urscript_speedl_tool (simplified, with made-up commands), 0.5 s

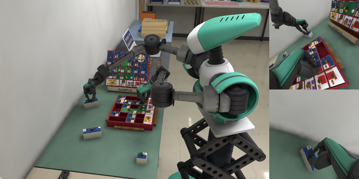R -268 775 1370, 0 100 -1, -86 0 52, 10, tips 16 29 124, 15 64 125, 6 43 74, -10 40 66, -21 39 59. L 50 771 1335, -1 100 2, 100 1 -6, 1, tips 16 -34 124, 16 -57 126, 7 -44 68, -10 -41 60, -22 -40 54. Base. Camera 826, 0 46 89, 100 0 0

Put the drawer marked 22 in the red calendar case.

right: speedl(in_tool([0.000, 0.001, 0.004, 0.00, 0.00, 0.00]), a=5)
right: rq_move(244)
right: set_thumb([0.000, 0.008, -0.002])
right: set_index([0.003, -0.007, -0.002])
right: set_middle([0.000, 0.000, -0.005])
right: set_ring([0.000, 0.000, -0.006])
right: set_little([0.000, 0.000, -0.006])
left: speedl(in_tool([0.001, 0.001, 0.004, 0.01, -0.01, 0.00]), a=5)
left: rq_move(255)
left: set_thumb([0.000, 0.000, 0.000])
left: set_index([0.000, 0.000, 0.000])
left: set_middle([0.000, 0.000, 0.000])
left: set_ring([0.000, 0.000, 0.000])
left: set_little([0.000, 0.000, 0.000])
set_base([0.000, 0.000, 0.000])
